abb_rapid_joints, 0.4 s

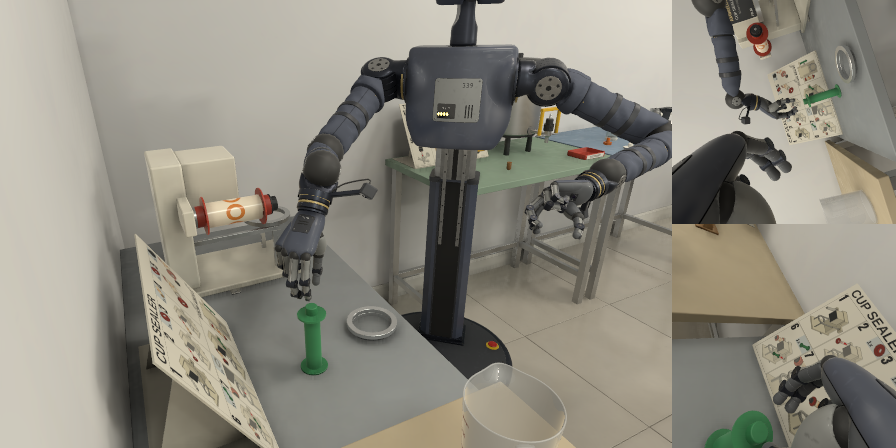R joints 60 16 -39 55 26 -68 28, 753 -202 190, 0 0 -100, 100 -9 0, 37, tips 15 21 124, 24 73 126, 6 73 125, -10 40 66, -21 39 60. L joints -10 66 -13 126 69 -8 -84, 498 240 246, 94 -3 -35, -2 99 -12, 58, tips 15 -10 124, 24 -83 125, 7 -83 125, -10 -40 66, -21 -39 59. Torso joints 745. Base. Camera 1432 78 634, -87 -29 -40, -30 95 -2
T_ROB_R: MoveAbsJ [59.8,15.9,-39.4,55.2,25.6,-68.0,27.6], vmax, fine, tool0;
T_ROB_R: g_MoveTo 36.6;
T_ROB_R: Set_thumb [15.2,21.0,124.3];
T_ROB_R: Set_index [24.0,72.7,125.6];
T_ROB_R: Set_middle [6.3,72.5,125.3];
T_ROB_R: Set_ring [-9.7,40.2,65.9];
T_ROB_R: Set_little [-21.3,39.3,59.7];
T_ROB_L: MoveAbsJ [-10.3,66.3,-12.6,125.9,69.5,-8.3,-83.8], vmax, fine, tool0;
T_ROB_L: g_MoveTo 58.4;
T_ROB_L: Set_thumb [14.7,-9.7,124.5];
T_ROB_L: Set_index [24.0,-83.0,125.1];
T_ROB_L: Set_middle [6.6,-83.2,125.1];
T_ROB_L: Set_ring [-9.9,-40.2,65.6];
T_ROB_L: Set_little [-21.0,-39.1,59.5];
Set_torso [745.3];
Set_base [0.0,0.0,0.0];

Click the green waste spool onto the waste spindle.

T_ROB_R: MoveAbsJ [59.4,15.7,-39.6,54.5,25.3,-67.1,27.4], vmax, fine, tool0;
T_ROB_R: g_MoveTo 37.0;
T_ROB_R: Set_thumb [15.3,20.8,124.3];
T_ROB_R: Set_index [24.1,72.9,125.8];
T_ROB_R: Set_middle [6.3,73.0,125.5];
T_ROB_R: Set_little [-21.1,39.3,59.8];
T_ROB_L: MoveAbsJ [-10.2,66.3,-12.6,125.9,69.5,-8.3,-83.8], vmax, fine, tool0;
T_ROB_L: g_MoveTo 58.8;
T_ROB_L: Set_thumb [14.7,-9.8,124.5];
T_ROB_L: Set_middle [6.6,-83.4,125.1];
T_ROB_L: Set_ring [-9.9,-40.1,65.3];
T_ROB_L: Set_little [-21.6,-39.1,59.6];
Set_base [-0.1,-0.1,0.0];
